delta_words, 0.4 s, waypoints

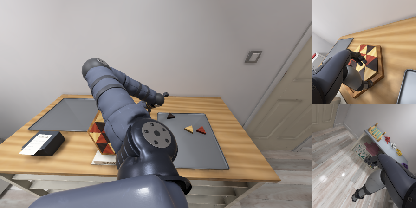R 577 182 -202, 0 100 0, 98 0 18, 96, tips 15 -12 123, 21 106 124, 4 106 125, -13 107 122, -28 104 102. L -79 532 606, -12 99 10, 72 16 -67, 53, tips 15 -13 125, 24 -81 125, 6 -81 126, -10 -42 58, -22 -41 52. Base. Head 80 37. Camera 596, 0 61 80, 100 0 0

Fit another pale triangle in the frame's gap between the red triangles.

R right 0 L right 75 up 16 near 24 tipnear 1 cw 33 tipright 1 open 2t500502500i499500500m500498500r500501506l501503505 B500500500 E500500
